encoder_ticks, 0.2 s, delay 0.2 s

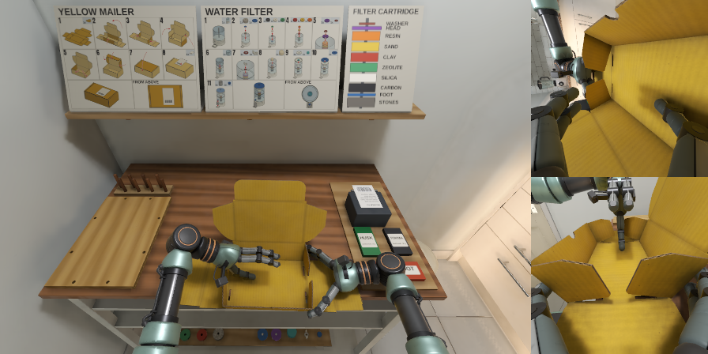R joints 8 13 72 87 -89 -10, 454 -113 891, 3 96 -27, 100 -3 0, 126, tips 0 -95 131, 12 98 132, -12 94 135. L joints 10 -5 89 52 -96 -84, 466 10 924, -2 -83 -55, 2 55 -83, 104, tips 0 58 145, 12 -63 146, -12 -63 146. Torso joints 793. Base. Head 0 41. Camera 133 -1 1563, 75 0 -66, 0 -100 0
2137,2195,2868,3037,1032,1934,126,0,-95,131,12,98,132,-12,94,135,2163,1989,3058,2638,955,1094,104,0,58,145,12,-63,146,-12,-63,146,793,0,0,2048,2048,2518

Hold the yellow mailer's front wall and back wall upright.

2140,2190,2865,3031,1033,1936,126,0,-86,138,12,89,137,-12,84,139,2162,1995,3035,2646,965,1081,126,0,92,136,12,-63,146,-12,-63,147,792,0,0,2048,2048,2518
